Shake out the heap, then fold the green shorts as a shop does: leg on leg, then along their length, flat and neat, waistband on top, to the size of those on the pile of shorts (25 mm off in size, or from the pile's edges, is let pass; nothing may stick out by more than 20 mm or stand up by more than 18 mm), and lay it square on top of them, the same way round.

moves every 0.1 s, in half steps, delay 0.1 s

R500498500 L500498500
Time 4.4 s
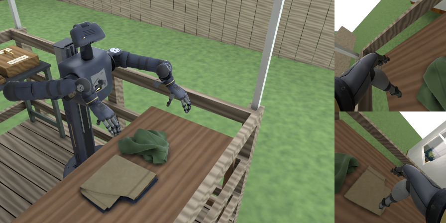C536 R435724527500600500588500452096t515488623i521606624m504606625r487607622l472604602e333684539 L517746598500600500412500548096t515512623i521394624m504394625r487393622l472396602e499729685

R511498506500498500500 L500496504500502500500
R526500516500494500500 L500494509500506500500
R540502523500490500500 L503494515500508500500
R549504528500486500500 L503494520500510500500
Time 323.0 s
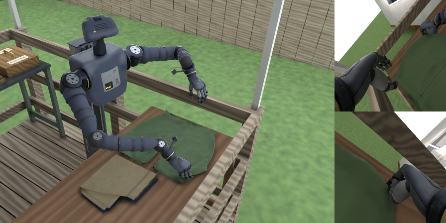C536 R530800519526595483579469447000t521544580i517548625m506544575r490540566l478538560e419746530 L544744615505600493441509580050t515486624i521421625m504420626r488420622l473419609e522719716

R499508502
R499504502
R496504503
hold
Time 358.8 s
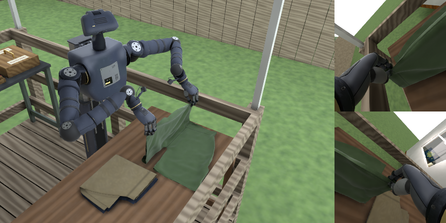C536 R482744544504600497584495445000t512553618i523555625m504560627r488551622l473552609e397718512 L539764633504600499416504554000t514447619i522439626m503443625r488449622l472447609e514710729

R524502485501500503500 L516498490
R524502483503498504500 L517498489503500504500
R527502483503498504500 L520500488503500504500
R531506480503500504500 L521502486503500504500
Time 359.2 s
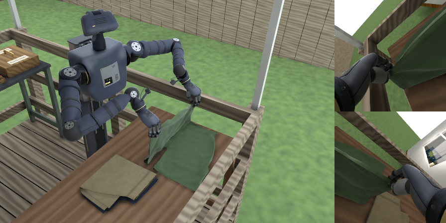C536 R487745541501600499584498446000t512553618i523555625m504560627r488551622l473552609e400718513 L542764631501600500416501554000t514447619i522439626m503443625r488449622l472447609e516712725

R533508479503500504500 L521502486502500505500
R534508477503500504500 L524502485
R535510476 L526502484501500503500
R538512475502500501500 L524506483503500504500i498528487
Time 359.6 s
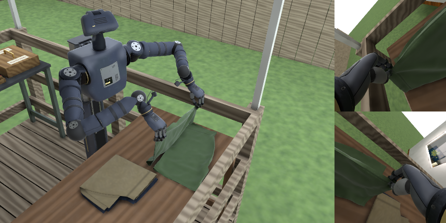C536 R495747536498600501584502446000t512553618i523555625m504560627r488551622l473552609e405718514 L547765628498600501416498554000t514447619i522439626m503443625r488449622l472447609e518715721

R538514475501500503500 L525508482
R539516473501500503500 L527512483502500501500
R541518474502500501500 L527514483501500503500
R541522474504500502500e524498510 L527514483503498504500
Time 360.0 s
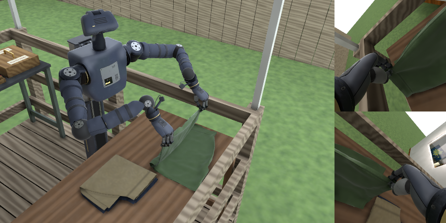C536 R503751530496600502584505446000t512553618i523555625m504560627r488551622l473552609e410719517 L553767624496600503416495554000t514447619i522439626m503444625r488449622l472447609e521718716

R539524473503500504500 L525516482503498504500
R536526474501500503500 L525518482503500504500
R535528476501500503500 L524520483503500504500
R535530476503500504500 L524520485503500504500
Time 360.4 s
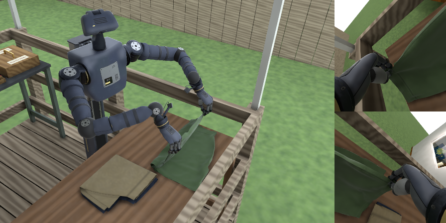C536 R512757525493600504584508446000t512553618i523555625m504560627r488551622l473552609e417719520 L559772620493600505416491554000t515447619i522439626m503443626r488449622l472447609e523722709

R534532477503500504500 L521520486503500504500
R531534480503500504500 L521520486503500504500
R528534481503502504500 L518522487503500504500
R525534482 L515522488
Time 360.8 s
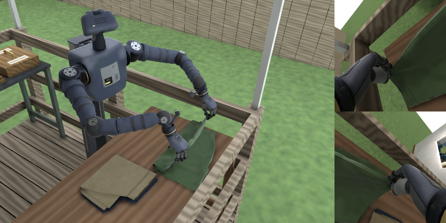C536 R519765520489599507584513447000t512553618i523555625m504560627r488551622l473552609e424721525 L563777617489599507417487554000t515447619i522439626m503444626r488449622l472447609e524725704

R524534483502500501500 L516522490501500503500
R521532486503500504500 L514522491503500504500
R518530487 L511520492503500504500
R517528489501500503500 L511520492
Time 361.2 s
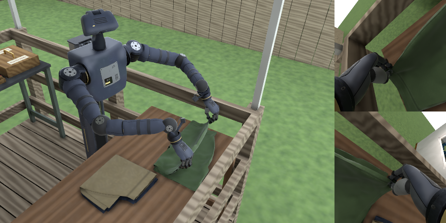C536 R524773517487599509583516446000t512553618i523555625m504560627r488551622l473552609e430722530 L566782615487599509417484554000t515447619i522439626m503444626r488449622l472447609e525727699

R514528491 L510518494501500503500
R511524492502500501500 L507516495
R508524493502500501500 L506514497502500501500
R507520495501500503500 L504512497502500501500
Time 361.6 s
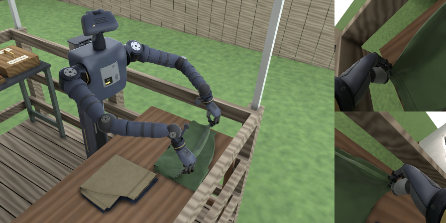C536 R527779515485598510583518447000t512553618i523555625m504560627r488551622l473552609e434723534 L568786613485598510417482554000t515447619i522439626m503444626r488449622l472447609e525729697

R506516497 L504510497502500501500
R504506497
hold
hold
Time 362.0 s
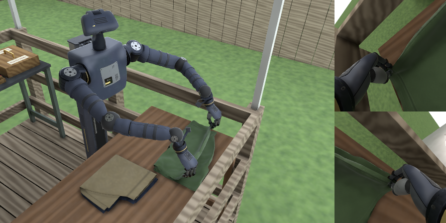C536 R528782514484598510583519447000t512553618i523555625m504560627r488551622l473552609e437723537 L569789613484598511418481553000t515447619i521439626m503444626r488449622l472447609e525729695

hold
L500498500
hold
hold
hold
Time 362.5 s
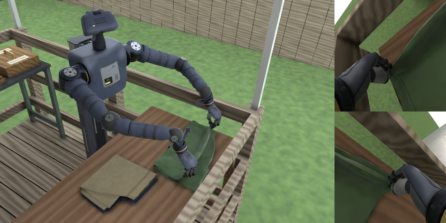C536 R528782514484598510583519447000t512553618i523555625m504560627r488551622l473552609e436723537 L569789613484598511418481553000t515447619i521439627m503443626r488449622l472447609e525729695

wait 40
R500498500e503510506
Re504522513
R500498500e504526518
Re504524518
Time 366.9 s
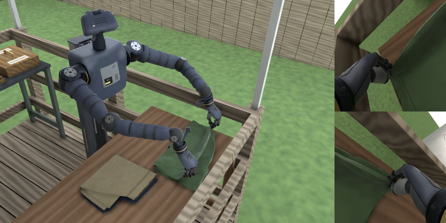C536 R528782514484598510583519447000t512553618i523555625m504560627r488551622l473552609e437727539 L569789613484598511418481553000t515447619i521439627m503443626r488449622l472447609e525729695

Re506524519
Re507522522
Re509520523
Re509518523
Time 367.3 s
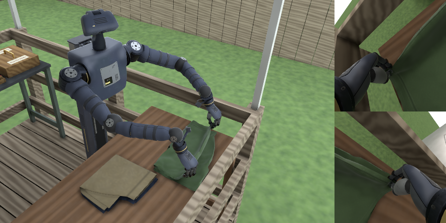C536 R528782514484598510583519447000t512553618i523555625m504560627r488551622l473552609e438731543 L569788613485598511418481553000t515447619i521439627m503443626r488449622l472447609e525729695

Re509518523
Re509516525
R500500500 L501498498499500502500
R501504498 L501500498
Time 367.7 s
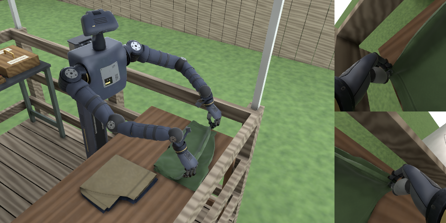C536 R528782514484598510583519447000t512553618i523555625m504560627r488551622l473552609e440734548 L569789613484598511418481553000t515447619i521439627m503443626r488449622l472447609e525729695

R503510495 L502504496501498503500
R503512495 L502508496
R505514494 L504508497502500501500
R506516492 L504508497501500503500
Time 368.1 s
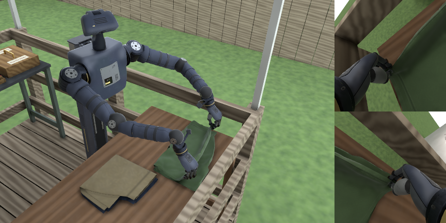C536 R529786513484598510583519447000t512553618i523555625m504560627r488551622l473552609e441733548 L570791612483598511418479553000t515447619i521439627m503443626r488449622l472447609e525730694

R506518492 L505508496501500503500
R505518494 L505510496501500503500
R506516492 L503510495503500504500
R506516492 L502508496
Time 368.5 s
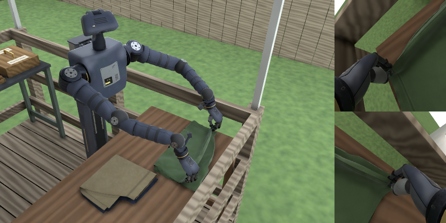C536 R531790511484598510583519447000t512553618i523555625m504560627r488551622l473552609e445727550 L571793611480597512418476553000t515447619i521439627m503443626r488449622l472447609e525731691

R503512495 L504506497
R499508497 L503506499
R498506499 L501502498502500501500
hold
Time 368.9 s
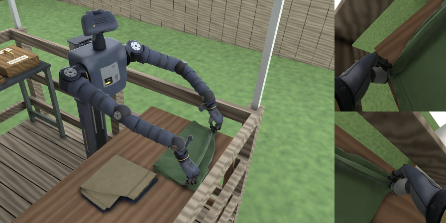C536 R531792511484598510583519447000t512554618i523555625m504560627r488551622l473552609e448722552 L571795611479597513418476552000t515447619i521439627m503443626r488449622l472447609e525732689

hold
hold
hold
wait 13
R501496498t508523485i497478490m501484492e505480503 L500498500t505476484i498528487
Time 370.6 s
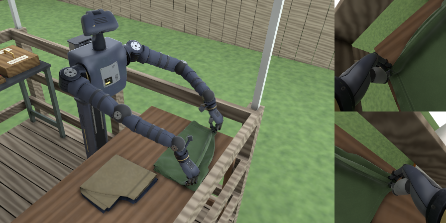C536 R531793511484598510583519447000t512554618i523555625m504560627r488551622l473552609e448722552 L571794611479597513418475552000t515447619i521439627m503443626r488449622l472447609e525732689

Rt506513494i497485494m501488494r500501499l499502500e514468507 L500498500498500499500t503487493i499521492m501509496r500498500l500498500e502494501
R501496498499500497500t504494503i498496499m501494497r500505499l499506500 L503498499t501505502i499511496m501503498r500495500l500495500
R503500499t504482506i499503500m501499498r500508499l500505500 Lt499518505i498502498m501498499r500492500l500493500
R502500496499500497500t504479506i499504500m501499498r500508500l500507500e492512498 L502498496498500499500t499520506m501497499r500493500l500493500
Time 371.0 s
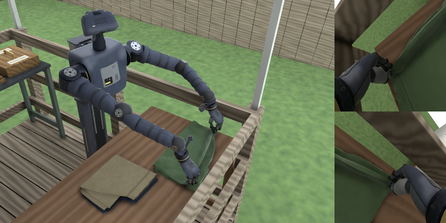C536 R532793510485598510583518447000t511550619i522557626m503560627r488555621l472557609e449721552 L572795611480597513418476552000t515452620i522439626m503443626r488444622l472443609e526731689

R504498497497500496500t506478506l500505500e495512497 L502496496t500520505i498501499m501496499r500495500l500494500
R504498497497500496500t502488502i500504500m500503500r500504500l500506500e497506501 L504496497499500497500t500512502i499498500m500496500r500496500l500495500
R505496498497500496500t500496500i500504500m500504500r500504500l500505500e500502500 L504498497t500505500i500496500m500496500r500495500l500495500
R504498497497502496500t499499499i500504500m500505500r500504500l500505500 L501500498499500497500i501496500m500496500l500496500
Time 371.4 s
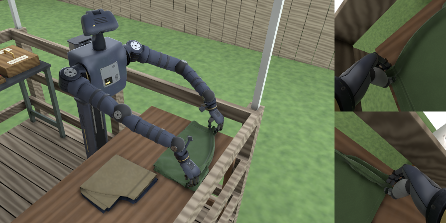C536 R533793510488599508583515447017t516529625i521561625m504561625r488562621l472563609e448722552 L572795610481597512418478553018t515471625i520439625m504438625r488438622l472436609e526731689

R503498495497502496500i500503500m500504500r500503500l500504500 L504498497t500501499i501495500m500496500r500496500l500496500
R503500499500500496500t499498500i500504500m500504500r500504500l500504500 L504496497499500497500t500502500r500497500l500497500
R503496499498500495500t500497500i500504500m500504500r500504500l500504500 L504496497496500498500t500503500i500496500m500496500r500496500l500496500
R503498499t500496500r500504500
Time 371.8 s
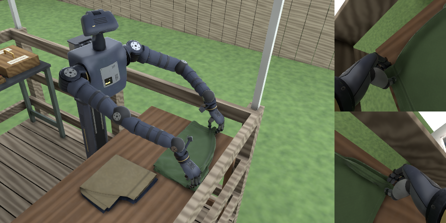C536 R534793509491599507583511446023t515528624i521566625m504566625r488567621l472569609e445726550 L573795609483598511418480553024t515473624i521434625m504434625r488433622l472431609e525731689

R501498498498500499500t500496500i500503500m500503500r500503500l500503500 L501498498499500497500t500503500i500497500m500497500r500497500l500497500
R504496500499498497500 L501498498
Rt500499500 L501498498
R501496498498500499500
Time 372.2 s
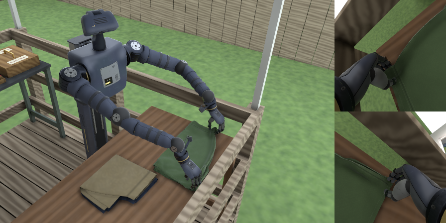C536 R534793509492600506584510446029t515524624i521569625m504569625r488570621l472571609e446726550 L574795609484598510417481553030t515475624i521431625m504431625r488431622l472428609e525731689

R500496500
hold
hold
R503498499499500497500 L505498498498500499500
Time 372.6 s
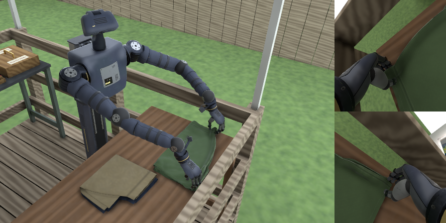C536 R534793508492600505584509446029t515524624i521569625m504569625r488570621l472571609e445727550 L574795609484598510417481553030t515476624i521431625m504431625r488430622l472428609e525731689

R506498497498500495500 L510498494
R508498493497500494500 L514498491499500497500
R510498494497500494500 L516496490498500495500
R512496495495500493500 L517494489496502495500
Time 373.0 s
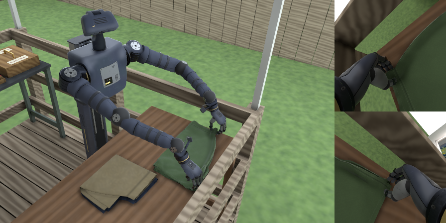C536 R536793507497600503584504446029t515524624i521569625m504569625r488570621l472571609e446726551 L577795607486599509417483553030t515476624i521431625m504431625r488430622l472428609e526732687

R513496493495500493500 L520494488496502495500
R512496490494500490500 L519496490498500495500
R511494492492500489500e487516486 L514496490497500494500
R507498490492502489500e479524480 L509494491497500494500
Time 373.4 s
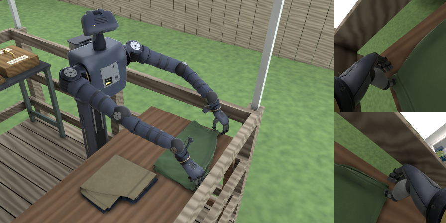C536 R540792505504600498584496446029t515524624i521569625m504569625r488570621l472571609e446726550 L581794605489599506417488554030t515476624i521431625m504431625r488430622l472428609e526732685

R505496494494500490500 L505490494497500494500
R502496496494500490500 L502488496
R501494498494500490500 L501484498497502496500
R497490496497500494500 L499480497496502495500
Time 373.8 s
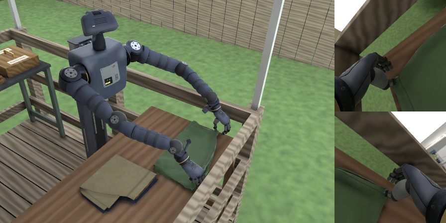C536 R541792504511599493583487446029t515524624i521569625m504569625r488570621l472571609e440732546 L582792604493600504417492555030t515476624i521431625m504431625r488430622l472428609e526732685

R496482495497500496500 L499476497497502494500
R495474497499500497500 L499474497
R495470497499500497500 L499472497497502496500
R496468495 L499470497496502495500
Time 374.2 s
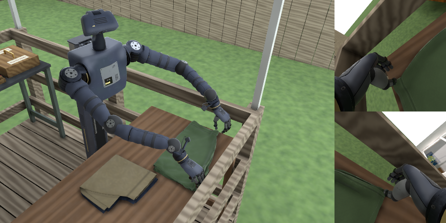C536 R540787503513599492583484446029t515524624i521569625m504569625r488570621l472571609e436734542 L582787603497600502417496556030t515476624i521431625m504431625r488430622l472428609e526730687

R493466496 L499470497
R495466497499500497500 L499472497499500497500
R493470496 L499474497499502497500
R492476498 L498478499499502497500
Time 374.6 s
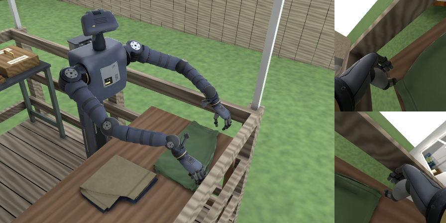C536 R539780502515599491583483446029t515524624i521569625m504569625r488570621l472571609e433734539 L582781602499600501418499557030t515476624i521431625m504431625r488430622l472428609e527729689

R494478499 L498482499498500499500
L500490500498500499500
R500494500
hold
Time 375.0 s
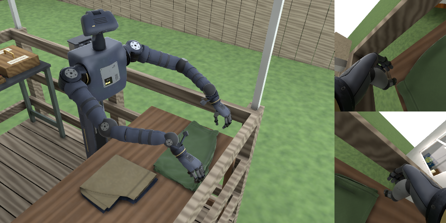C536 R538778502515599491583483446029t515524624i521569625m504569625r488570621l472571609e432734538 L582779602500600500418500557030t515476624i521431625m504431625r488430622l472428609e527728689

hold
R491496500500496500500t500499500i500501500m500501500r500501500l500501500 L485496494t500501500i500499500m500499500r500499500l500499500
R483492502499494502500t500498500i500502500m500502500r500502500l500502500 L472492488t500502500i500498500m500498500r500498500l500498500
R475490500501492503500 L462490482500498500500
R472490501501490503500t500497500i500503500m500503500r500503500l500503500 L457490480t500503500i500497500m500497500r500497500l500497500e502496496
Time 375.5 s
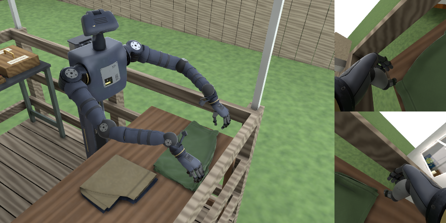C536 R536777503514599491584483449032t515523624i521570625m504570625r488571621l472573609e429735535 L578778600500600500418500557032t515477624i521430625m504429625r488429622l472427609e526729689

R468490501501490503500i500502500 L451490477500498500500l500498500e501500494
R464490504503488504500t500497500i500503500m500503500r500503500l501503500 L446488474500496500500t500503500i500497500m500497500r500497500l500497500e498506490
R460486504503486504500 L438490472
R458486503502486505500t500496500i500503500m500503500r500503500l500504500 L434486470500498500500t500504500i500497500m500497500r500497500l500497500
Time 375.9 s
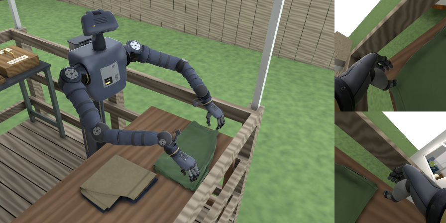C536 R528775503512599493589486456038t515521624i521573625m504573625r488574621l472576609e420737530 L567776595500600499417501555038t515479624i521427625m504426625r488426622l472424609e526729688

R455486504502484505500l500503500 L431486468502496501500
R453484503502484505500t500496500i500503500m500504500r500503500l500504500e454498471 L428486465502496501500t500504500i500496500m500496500r500496500l500496500
R452484502502484505500i500503500r500503500 L425486463500496500500
R451484504503484504500t500497500i500504500m500504500r500504500l500503500 L422486464t501504500i500496500m500496500r500496500l500496500e499508463
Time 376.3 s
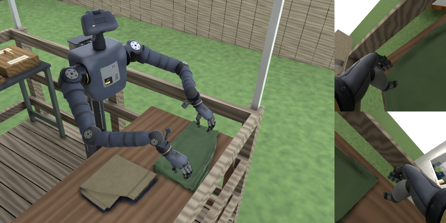C536 R518772504510599495594489467045t515517624i521577626m504577625r488577621l473580609e411737524 L551774588500600500415500553046t514483624i521423625m504423625r488423622l472420609e526732681

R450486505502482505500t500497500l500503500 L424486465500496500500
R451484504502482505500t500496500i500503500m500503500r500503500l500503500 L424484465t500504500i500497500m500497500r500497500l500497500
R452482502502484505500i500503500m500503500r500503500l500503500 L424486465501498503500t500503500i500497500r500497500l500497500
R453484503502484505500t501497500i500503500m500503500r500503500l500503500 L427486467502496501500t500504500i500497500m500497500r500496500l500497500
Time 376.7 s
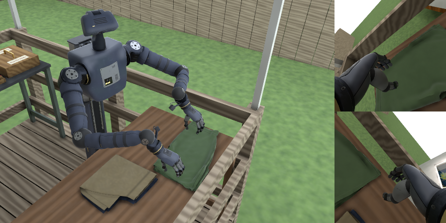C536 R507769505507600497598493479052t514513624i521580626m504581625r487581621l472583609e401736520 L534771580500600499414501551053t515487624i521419625m504419625r488419622l472417609e525734671

R455486504502484505500t501497500i500503500m500503500r500503500 L431486468500496500500i500497500m500497500l500498500
R457486505503486504500t500496500i500503500m500503500r500503500l500503500 L433486468500498500500t500503500i500497500m500496500r500497500l500497500
R460488504503486504500t500497500r500503500 L439488470502498501500e488502449
R463488501502488505500t500497500i500503500m500503500r500503500 L441488474500496500500t500503500i500497500m500497500r500497500e488500453
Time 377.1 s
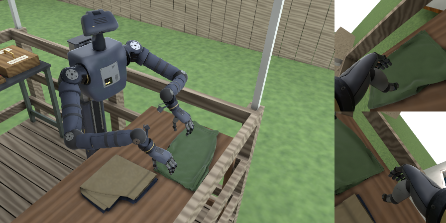C536 R497767506504600498599496490060t515509624i521584626m504584625r487585621l472587609e393735518 L519769573500600500413500549060t515491624i521416625m504415625r488415622l472412609e522736660

R468488501502490505500l500501500 L449490476t500502500r500498500l500499500
R473490504503490504500t500498500i500502500r500502500l500502500 L455492479t500502500r500498500l500498500
R476492503501490503500 L462492482502498501500
R480492503501492503500 L469492486
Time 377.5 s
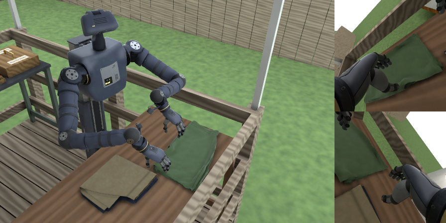C536 R490765506501600500600499498065t515507624i521587626m504587625r487587621l472590609e389734516 L509767568500600500412500547065t515493624i522413625m504413625r488413622l472410609e519737651

R488494501 L483496493
L496498498
L500498500
hold
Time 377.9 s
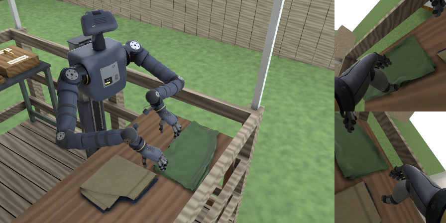C536 R488764506500600500600500501065t515507624i521587626m504587625r487588621l472589609e388734516 L506766567500600500411500546065t515493624i522413625m504413625r488412622l472411609e518737649

hold
hold
R477498509
R454498519500498500500
